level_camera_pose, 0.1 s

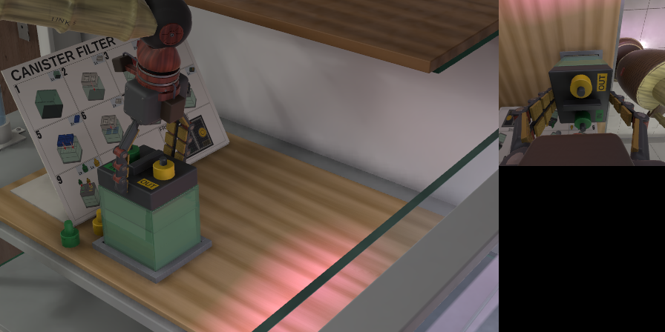R -166 665 1133, -15 98 13, -64 1 -77, 107. Base. Camera 1681, 0 50 87, 100 0 0
R458666533485598513436501423107 B500500500

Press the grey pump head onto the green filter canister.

R458666533485598513436501423127
